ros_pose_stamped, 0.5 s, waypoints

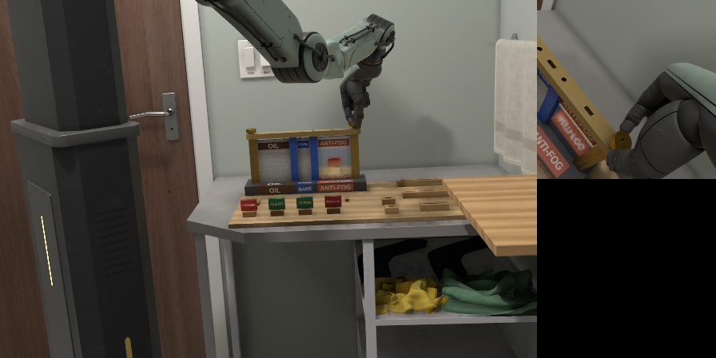R 734 341 199, 1 0 -100, 33 94 0, 13, tips 22 33 149, 21 78 150, 8 54 84, -13 50 75. Base. Camera -390 -937 444, 53 82 -23, 83 -56 -7
pose: {position: {x: 0.7339, y: 0.3413, z: 0.1989}, orientation: {x: 0.170, y: 0.985, z: -0.001, w: 0.005}}
gripper: {position: 0.0133}
thumb: {thumb_x: 0.0217, thumb_y: 0.0332, thumb_z: 0.1487}
index: {index_x: 0.0210, index_y: 0.0776, index_z: 0.1501}
middle: {middle_x: 0.0082, middle_y: 0.0536, middle_z: 0.0842}
ring: {ring_x: -0.0135, ring_y: 0.0504, ring_z: 0.0750}
base: {forward: 0.0000, left: 0.0000, turn_left: 0.000}

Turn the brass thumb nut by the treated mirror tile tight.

pose: {position: {x: 0.7338, y: 0.3413, z: 0.1989}, orientation: {x: 0.170, y: 0.985, z: -0.002, w: 0.005}}
gripper: {position: 0.0026}
thumb: {thumb_x: 0.0017, thumb_y: 0.0416, thumb_z: 0.1484}
index: {index_x: 0.0392, index_y: 0.0696, index_z: 0.1498}
middle: {middle_x: 0.0081, middle_y: 0.0536, middle_z: 0.0835}
ring: {ring_x: -0.0135, ring_y: 0.0504, ring_z: 0.0751}
